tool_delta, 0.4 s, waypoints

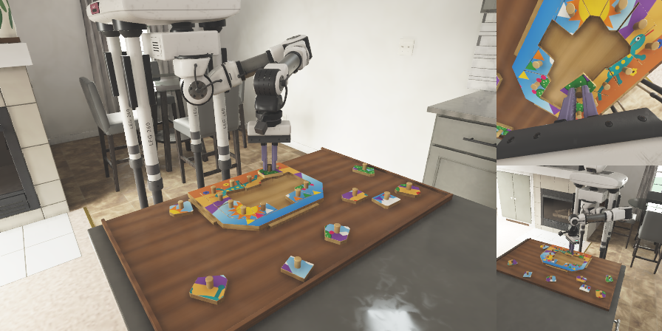R 46 356 802, 0 100 -1, -100 0 6, 13. Base. Camera 1358, -1 40 91, 100 4 0

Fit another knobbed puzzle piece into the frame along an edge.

R445446523500499502495 B500500500
